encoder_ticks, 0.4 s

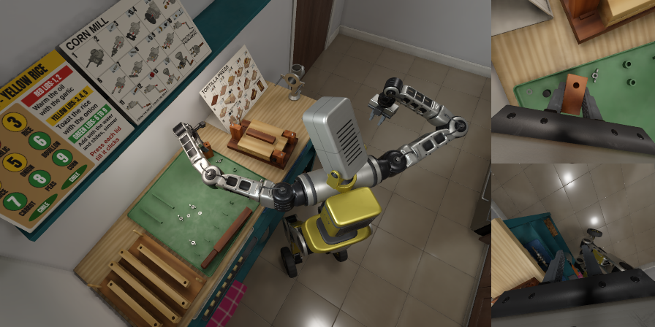R joints 102 81 -76 125 -73 110 -71, 311 -330 217, 0 1 -100, -89 -46 -1, 34. L joints 82 56 -72 43 -82 95 -92, 517 480 102, 6 -33 -94, -98 -17 0, 30. Torso joints 398. Base. Camera -322 381 1279, 50 -6 -87, -27 -96 -9
3213,2973,1186,3465,1222,3300,1240,34,2977,2688,1233,2541,1116,3134,996,30,398,0,0,2048

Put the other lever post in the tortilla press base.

3213,2973,1186,3465,1222,3300,1240,34,3069,2714,1248,2633,1106,3224,1117,19,398,0,0,2048
